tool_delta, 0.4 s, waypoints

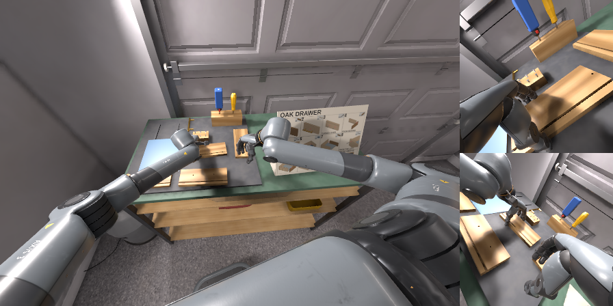R 64 504 429, -10 99 -10, -46 4 89, 45, tips 16 16 124, 26 77 125, 6 77 125, -15 78 121. L -171 605 548, 6 100 3, 13 3 -99, 78, tips 16 -1 124, 28 -96 126, 6 -95 125, -17 -95 121. Base. Camera 633, 0 75 66, 100 0 0

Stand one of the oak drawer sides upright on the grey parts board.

R500501501500500500501t500500500i500500500m500500500r500500500 L499499493501501501485t504446489i498528500m500517499r501507501
